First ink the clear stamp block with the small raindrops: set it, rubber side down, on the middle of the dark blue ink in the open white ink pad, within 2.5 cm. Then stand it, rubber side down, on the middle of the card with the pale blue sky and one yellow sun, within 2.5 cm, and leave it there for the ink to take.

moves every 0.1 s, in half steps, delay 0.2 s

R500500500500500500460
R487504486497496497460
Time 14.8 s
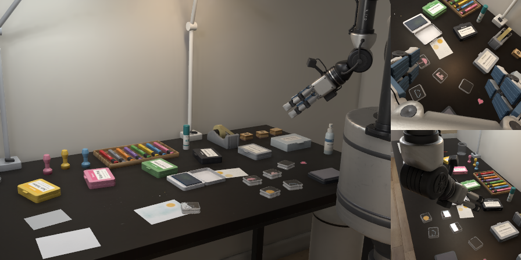C516 R583587620430566528537500593120e629463591

R468508466494488492460
R445514443490482487460
R430518427489480483462
R422520418490480482500
R419522417493480483500
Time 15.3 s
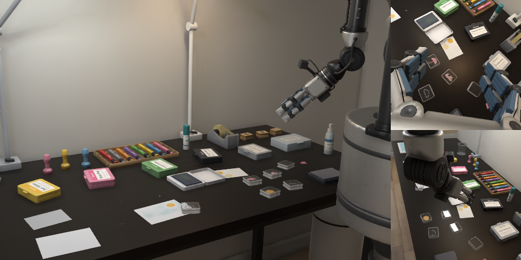C516 R573590610434573516528503596092e620462587

R422522418494482485500
R423522420496482484500
R422524418496482484500
R422526418496484484500
R423526420498484486500
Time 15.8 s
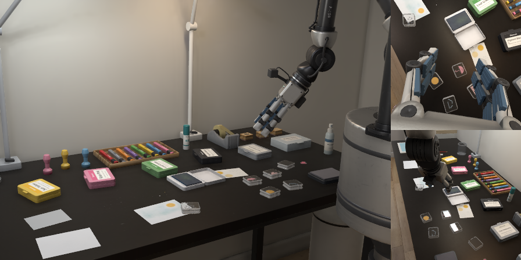C516 R555595591443582504514505599071e604462578

R423528422499484487500
R423530422501484487500
R423532422501486487500
R424534424502486488500
R427540425504488490500
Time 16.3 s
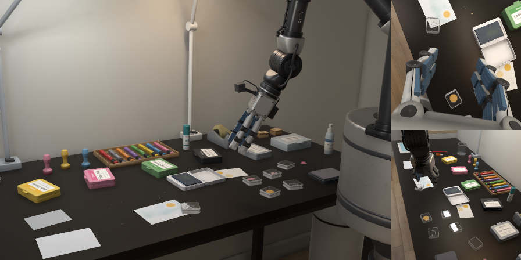C516 R533603569456590496500505600071e583467561

R429548426505488491500
R430556427505488491500
R445558443505490491500
R463556464504492494500
R482540484501494497500
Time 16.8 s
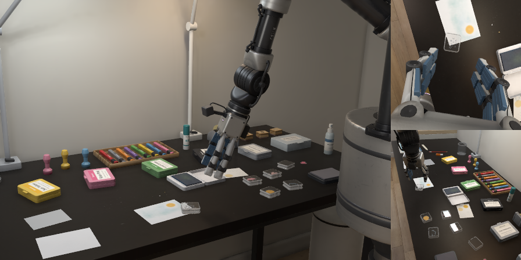C516 R515616551465594496490501599071e567480548

R494518496
hold
R501498502500500500500
hold
hold
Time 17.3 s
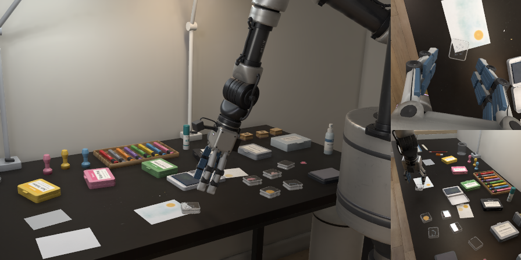C516 R513622548466594495487500599071e563484547

R479524502
R460548502
R454566500
R464562498
R478550499
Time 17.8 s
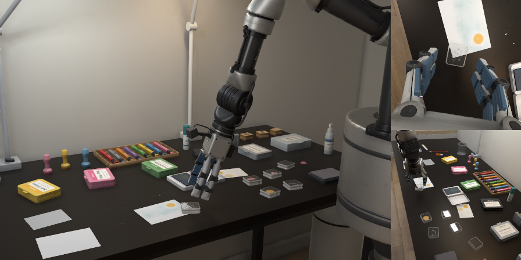C516 R508628549467594496487500599071e560489547

R485536500
R491518499
hold
hold
hold
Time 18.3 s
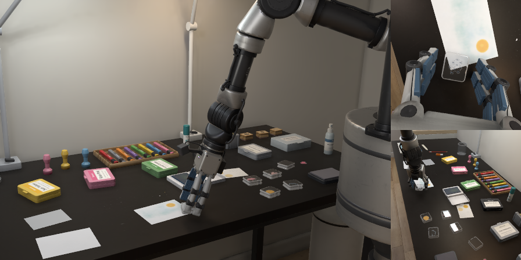C516 R504638548466594496487500599071e555501547

hold
R500500500500500500463
hold
hold
hold
hold
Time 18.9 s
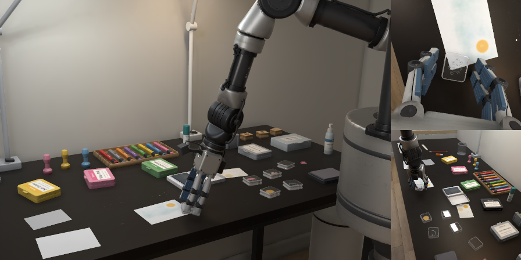C516 R504638548466594496487500599065e555501547

hold
hold
hold
R500492500
R500476500
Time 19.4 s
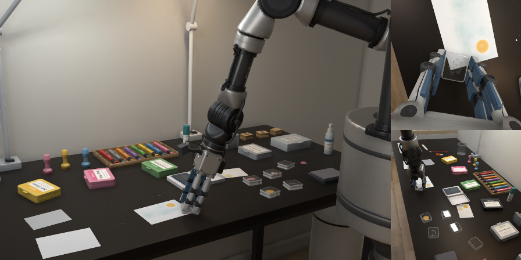C516 R504638548466594496487500599044e555501547

R498458516500502500500
R496446543501506502500
R496450573499510503500
R495462596499512503500
R492478610501512502500
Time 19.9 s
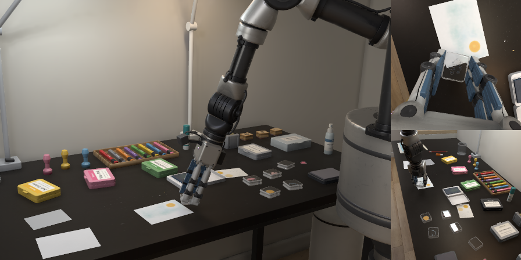C516 R503630552466594496489500599044e558495549

R490490615500514500500
R490498615500514500500
R490504615499514498500
R492506605501512497500
R493508592502510495500
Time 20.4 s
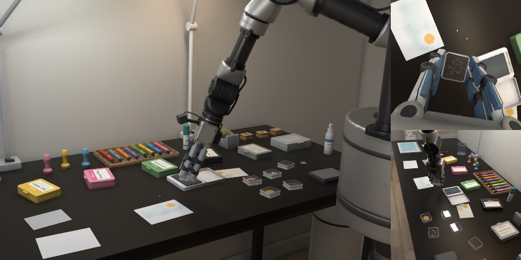C516 R501625582464593500501501600044e563495567

R496508562501508497500
R499504529
R500500506
hold
R499500498
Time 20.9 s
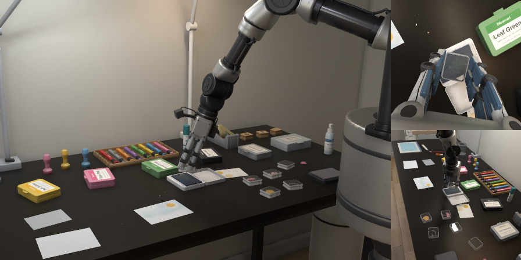C516 R500627599466594502508501600044e565500574

hold
hold
R499500498
hold
R499500498
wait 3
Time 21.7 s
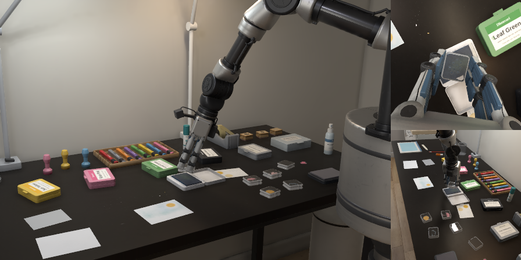C516 R500627598466594502508500600044e565500574

R499522503
R498542505
R499542503
R497522503
R500508500
hold
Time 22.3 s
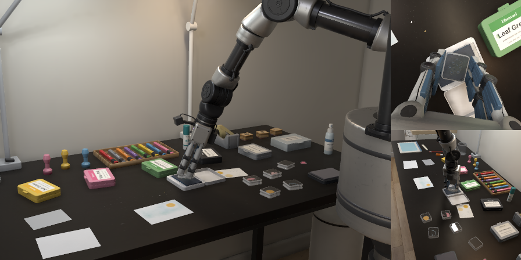C516 R500633599466594502508501600044e563506575

hold
R500502500500500500528
R500500500
hold
hold
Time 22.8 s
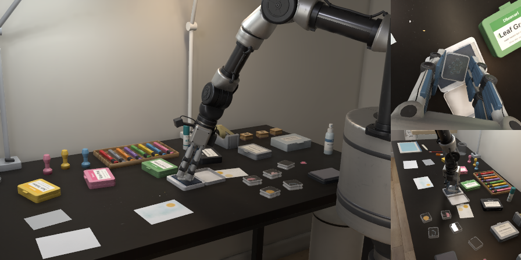C516 R500634599466594502508500600045e563506575

hold
hold
hold
hold
hold
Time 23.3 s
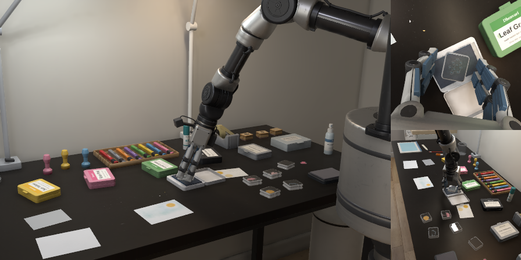C516 R500634599466594502508500600072e563506575

hold
hold
R501500502
hold
hold
hold
R500500500500500500463
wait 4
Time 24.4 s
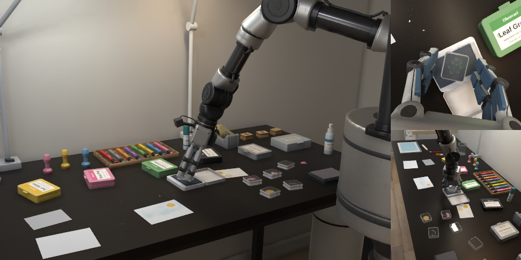C516 R500634599466594502508500600063e563506575

hold
hold
hold
R500492500
R500476500
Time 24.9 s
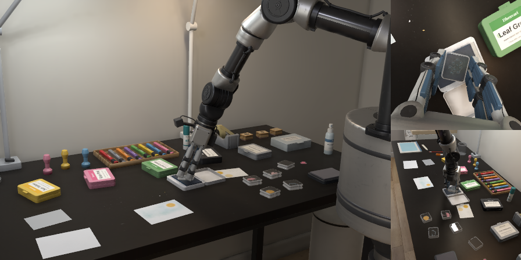C516 R500634599466594502508500600044e563506575

R494462481500496500500
R484460448500492500500
R477470416501488497500
R472482397501488497500
R468494388500486500500
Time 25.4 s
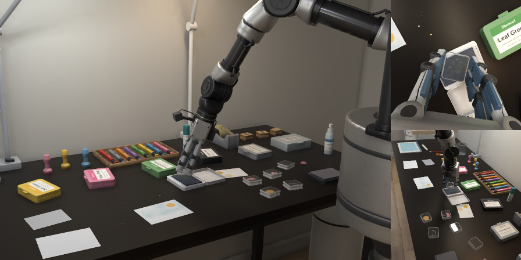C516 R498627595466594501505500600044e563501572

R467504386498486501500
R467510386498486501500
R467516386500486500500
R470522398500486500500
R474524413498488501500
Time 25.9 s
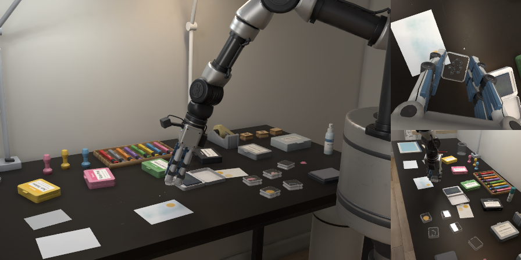C516 R490626564467594497492500600044e557500552

R482518442498492501500
R491508473
hold
hold
hold
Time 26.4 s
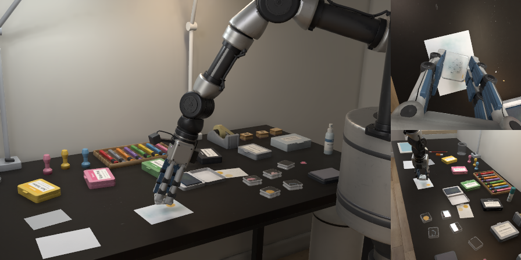C516 R485631548467594495485500599044e554504545

R500522500
R500540500
R500542500
R497522499
hold
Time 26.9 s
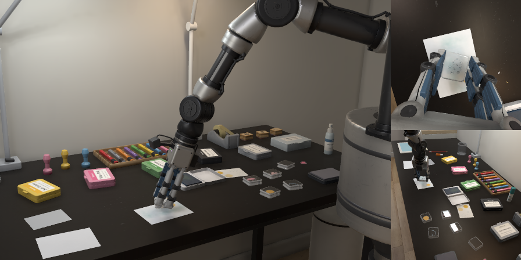C516 R485635548467594495485500599044e553507545

hold
R500502500
hold
hold
R500502500500500500528
R500500500
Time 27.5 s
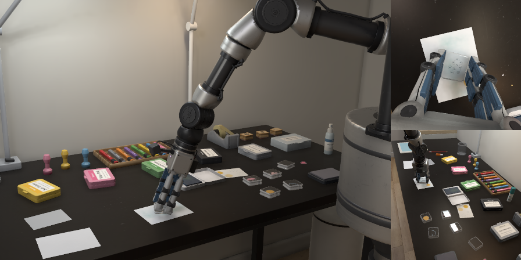C516 R485638548467594495485500599044e552509545

hold
hold
hold
hold
R503486501
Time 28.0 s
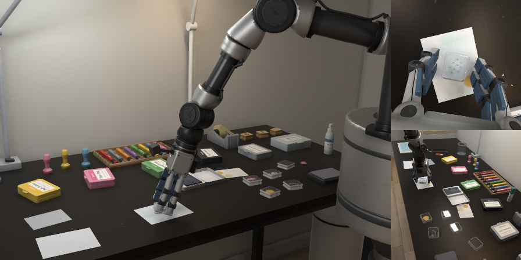C516 R485638548467594495485500599072e552509545

R507458501
R514428503
R526404504
R535396505
R537398506
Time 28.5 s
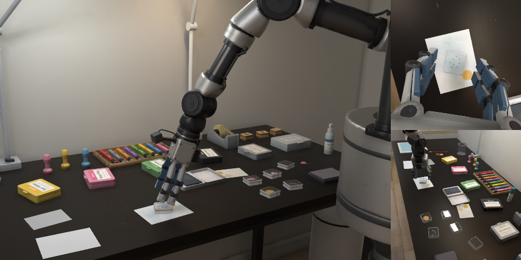C516 R487628548466594495485500599072e555502545

R533424506
R517462504
hold
hold
hold
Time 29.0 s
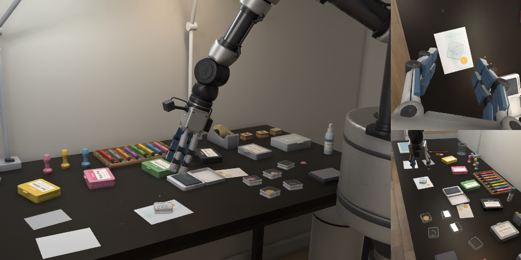C516 R494609549466594495485500599072e564483545

hold
hold
R500500500
hold
hold
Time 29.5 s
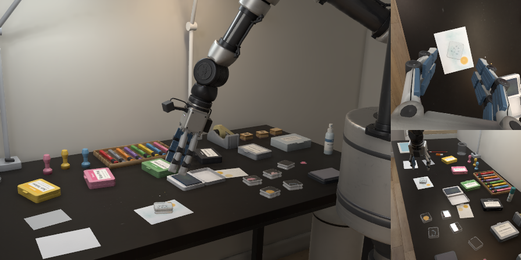C516 R494609549467594495485500599072e564483545

hold
hold
hold
hold
hold
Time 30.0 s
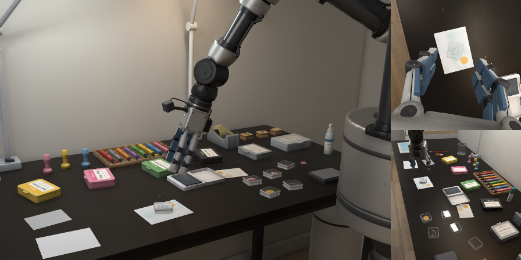C516 R494609549467594495485500599072e564483545

done
